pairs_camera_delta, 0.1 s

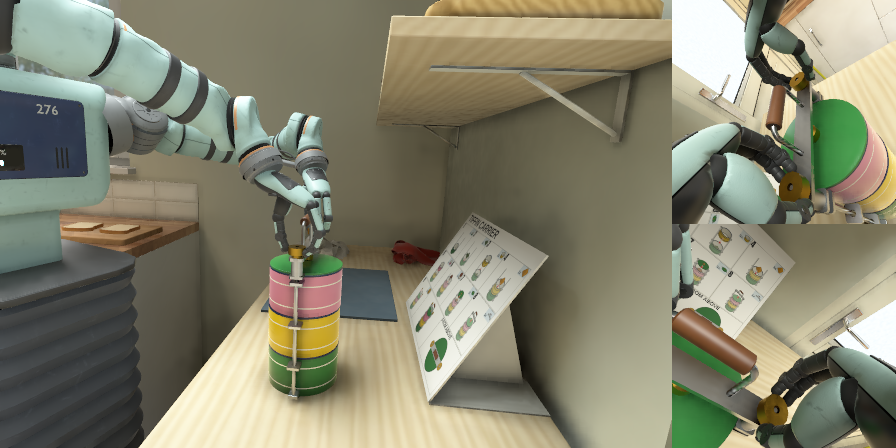R -60 34 560, -4 98 19, 92 11 -37, 27, tips 13 21 104, 20 61 105, 5 61 105. L -40 8 702, -5 98 18, -45 -18 87, 27, tips 15 -20 103, 20 -59 105, 6 -60 105. Base. Camera 1259, 4 -98 -19

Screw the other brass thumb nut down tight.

R: position x=+0 y=+1 z=+1 rotation rx=+0.7 ry=-17.2 rz=-3.2 grip=+2 thumb thumb_x=+0 thumb_y=-3 thumb_z=+0 index index_x=+0 index_y=+0 index_z=+0 middle middle_x=+0 middle_y=+0 middle_z=+0 | L: position x=+0 y=+1 z=+1 rotation rx=+1.2 ry=-16.6 rz=-3.3 grip=+1 thumb thumb_x=+0 thumb_y=+0 thumb_z=+0 index index_x=+0 index_y=-1 index_z=+0 middle middle_x=+0 middle_y=+0 middle_z=+0 | base forward=+0 left=+0 turn_left=+0.0
